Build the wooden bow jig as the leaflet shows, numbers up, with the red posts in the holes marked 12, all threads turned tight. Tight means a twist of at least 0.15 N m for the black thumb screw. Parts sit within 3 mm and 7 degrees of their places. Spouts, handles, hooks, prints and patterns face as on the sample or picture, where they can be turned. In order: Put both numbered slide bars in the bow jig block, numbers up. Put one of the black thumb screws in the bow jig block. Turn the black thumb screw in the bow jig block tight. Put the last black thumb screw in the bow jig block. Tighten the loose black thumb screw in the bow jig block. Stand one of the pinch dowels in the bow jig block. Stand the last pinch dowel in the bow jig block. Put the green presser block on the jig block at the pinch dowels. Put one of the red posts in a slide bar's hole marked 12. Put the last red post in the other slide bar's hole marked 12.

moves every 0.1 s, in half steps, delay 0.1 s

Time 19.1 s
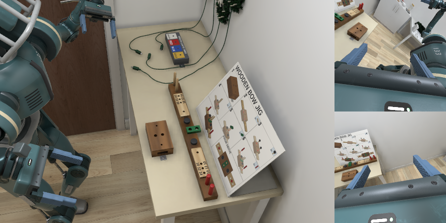C548 R456686364590544501505490401110e374727347 L443710540518536408415459468110e395754602

hold
R500494500 L500494500
R500480500e500480500 L500480500e500480500
R500464500e500464500 L500464500e499464498
R500452500e500452500 L500452500e500452500
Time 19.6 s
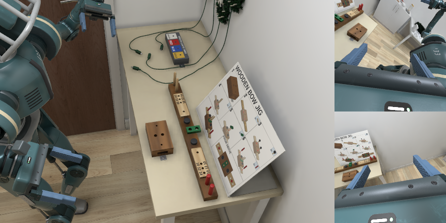C548 R456681364590544500505490401110e374723347 L443706540518536408415459468110e395750602

R500450500e497448499 L500448500e502450504
R500450500e497448499 L500450500e503450503
R500458500e500460500 L500460500e499460498
R500472500e505476502 L500474500e495472494
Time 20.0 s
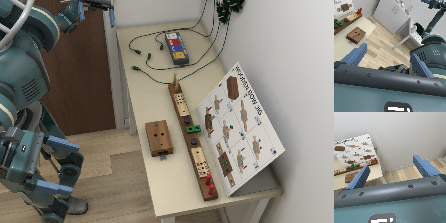C548 R456671364590544501505490401110e373712347 L443695540518536408415459467110e395739603

hold
hold
hold
hold
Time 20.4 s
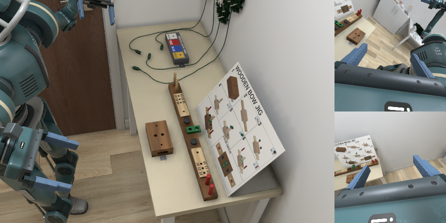C548 R456670364590544501506490401110e374712347 L443695540518536408415459468110e394738602

L500498500
B501499502
B505495508
B511488519
B519480530
